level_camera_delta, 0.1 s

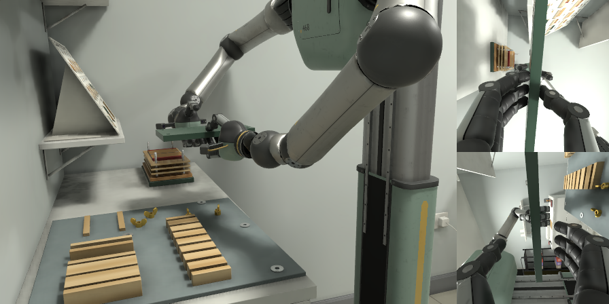R -95 159 1121, 32 -2 -95, 1 100 -2, 76, tips 0 -52 145, 23 40 147, 0 41 147, -23 41 146. L -49 163 986, -54 -1 84, 0 -100 -1, 9, tips 0 15 144, 23 -12 146, 0 -12 147, -23 -12 146. Base. Camera 1236, -1 21 98, 100 3 0

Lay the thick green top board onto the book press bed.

R503507491500500499481t500510500i500488500m500488500r500488500 L500499500501500500491t500476488i500514494m500515493r500513495 B500500500
